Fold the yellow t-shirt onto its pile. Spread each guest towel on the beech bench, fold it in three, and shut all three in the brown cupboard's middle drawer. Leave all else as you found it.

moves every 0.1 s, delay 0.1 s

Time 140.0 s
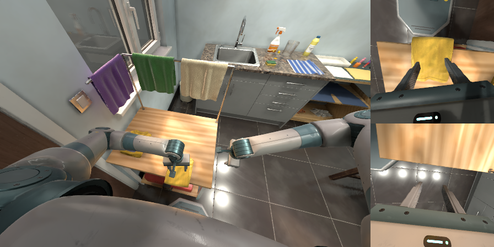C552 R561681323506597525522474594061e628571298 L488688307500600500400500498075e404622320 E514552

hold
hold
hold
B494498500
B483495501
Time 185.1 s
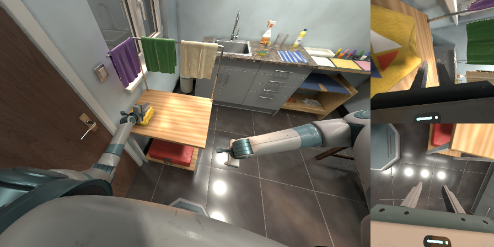C552 R561681323506597525522474594061e629571297 L425675430524534591509406533034e406647282 E514552

L520489463501500500504
L521492463
L520494465
L516497471500500500500
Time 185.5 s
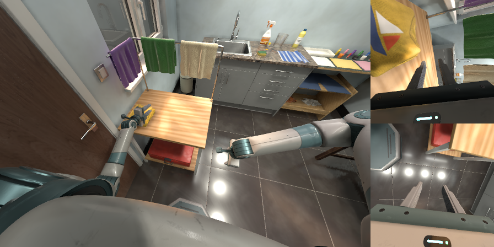C552 R561681323506597525522474594061e628571298 L431672419523534591509406533038e412652271 E514552

L513498478
L508498486
L504499492500500500503
hold
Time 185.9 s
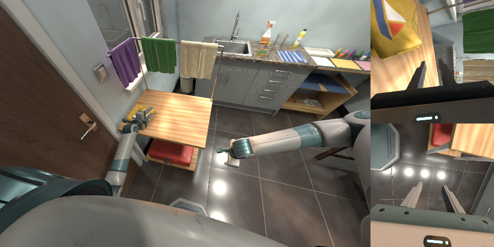C552 R561681324506597525522474594061e628571298 L435672413523534591509406533038e415654266 E514552

hold
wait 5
L500499500
hold
hold
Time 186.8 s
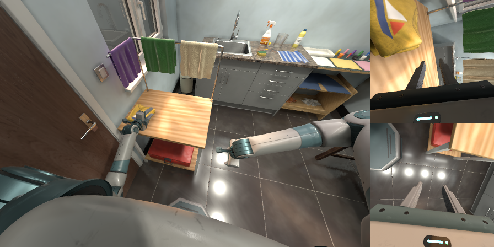C552 R561681323506597525522474594061e628571298 L435672412523534591509406533041e416654266 E514552

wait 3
L503499500
L509499500500502502500
L517498502500504503500
L525497502500506505500e499498510
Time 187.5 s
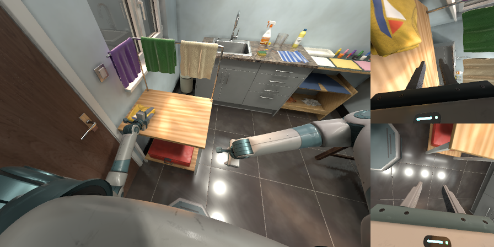C552 R561681323506597525522474594061e628571298 L436672413524534591510406533041e416654266 E514552

L533497503500508507500e500497514
L542497503500510509500e501497516
L549496504500512511500e502496520
L555495503501513512500e503496523
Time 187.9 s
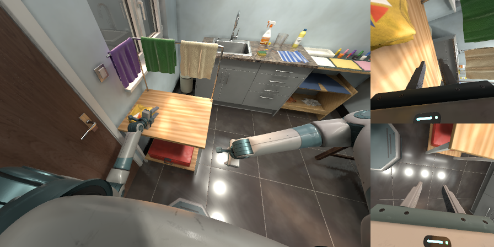C552 R561681323506597525522474594061e628571298 L447671414529536589520407531041e416654269 E514552

L560495502501515514500e503495525
L565494499501517516500e504494527
L568494497502518519500e504492530
L571495494503519521500e504491532
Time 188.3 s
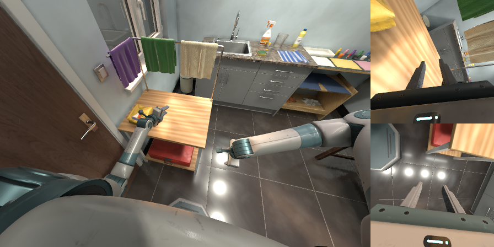C552 R561681323506597525522474594061e628571298 L466670415537541584539412526041e418653276 E514552

L571496492504520523500e504490533
L570496489504520524500e505488535
L568497487506521526500e505486536
L564498484507521528500e504485537
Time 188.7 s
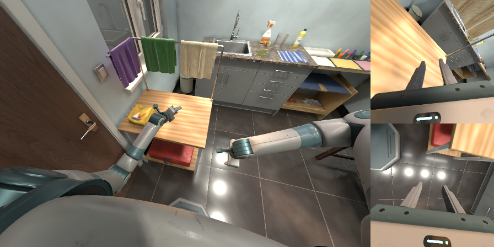C552 R561681323506597525522474594061e628571298 L488669413542547577564424511041e419650285 E514552

L560499482508521530500e504484538
L554500481510520531500e504482538
L548500481511520532500e504481538
L541501481512520533500e504479538
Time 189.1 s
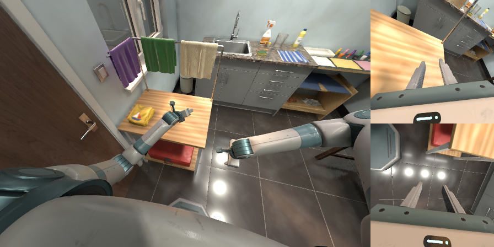C552 R561681323506597525522474594061e628571298 L507669408542554573585449489041e421646296 E514552

L534501481514519534500e504478538
L528502482515518535500e504477537
L521501484516517535500e503476536
L514500487517516535500e503475535
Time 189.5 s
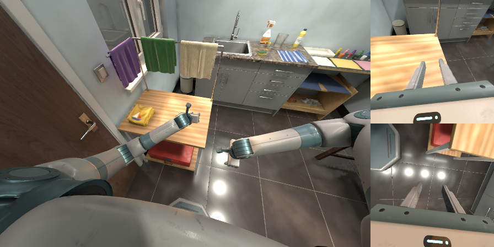C552 R561681323506597525522474594061e628571298 L519669402536558573593487465041e422639307 E514552

L508498489519515534500e502474533
L503497491520514534500e501473532
L497496492520513533500e500473530
L493494495520513532500e500473529
